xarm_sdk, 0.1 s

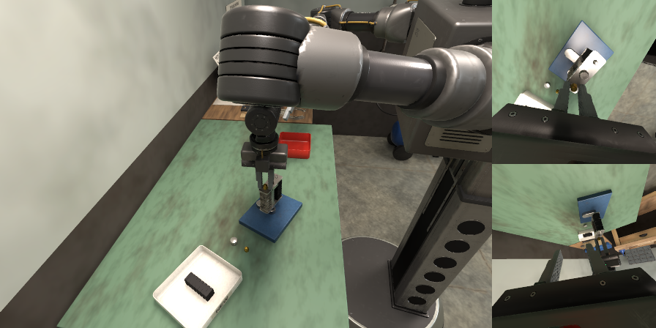R 471 -11 236, 23 73 -64, -95 30 0, 45. L 448 243 159, 0 0 -100, -99 -13 0, 17. Camera 299 743 640, 29 -73 -62, -94 -32 -7
right.set_servo_cartesian([471.1, -10.6, 236.0, -180.0, 50.0, -107.7])
right.set_gripper_position(350)
left.set_servo_cartesian([447.8, 242.8, 158.8, 180.0, 0.1, -82.3])
left.set_gripper_position(132)

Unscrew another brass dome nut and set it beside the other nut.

right.set_servo_cartesian([471.1, -10.4, 236.1, -180.0, 50.0, -107.7])
left.set_servo_cartesian([448.0, 242.9, 157.5, 180.0, 0.1, -113.6])
